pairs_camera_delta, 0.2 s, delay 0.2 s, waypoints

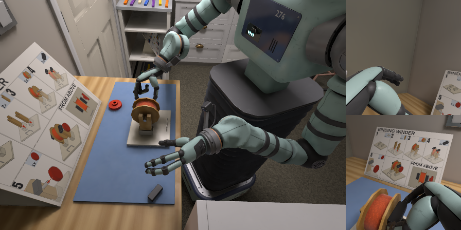R -91 -50 616, -2 98 18, -100 -2 0, 25, tips 15 13 105, 11 65 105, 5 38 53. L -38 90 425, -95 15 28, 21 -36 91, 81, tips 13 10 103, 18 -89 104, 3 -89 105. Base. Camera 548, 4 -66 -75

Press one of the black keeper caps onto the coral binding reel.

R: position x=+0 y=+10 z=+8 rotation rx=+0.3 ry=+0.5 rz=+0.3 grip=-14 thumb thumb_x=+1 thumb_y=+31 thumb_z=-9 index index_x=+5 index_y=-30 index_z=-9 middle middle_x=+0 middle_y=+0 middle_z=+0 | L: position x=-1 y=+1 z=+0 | base forward=+1 left=+1 turn_left=-0.1
